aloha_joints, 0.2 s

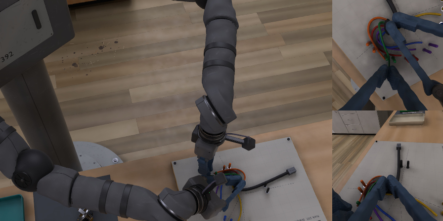R joints 58 -6 -46 41 -113 64 -81, 686 191 26, 15 84 -51, 98 -18 0, 0. L joints 86 35 -96 86 -117 90 43, 598 162 29, 4 -10 -99, 32 -94 11, 0. Camera 934 -303 1160, -40 39 -83, 71 71 -1
[1.503, 0.606, -1.674, 1.496, -2.050, 1.575, 0.754, 0.00, 1.007, -0.096, -0.794, 0.718, -1.965, 1.121, -1.419, 0.00]

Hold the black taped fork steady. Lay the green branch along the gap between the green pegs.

[1.505, 0.711, -1.640, 1.599, -2.045, 1.528, 0.742, 0.00, 1.006, -0.098, -0.795, 0.712, -1.966, 1.120, -1.421, 0.00]
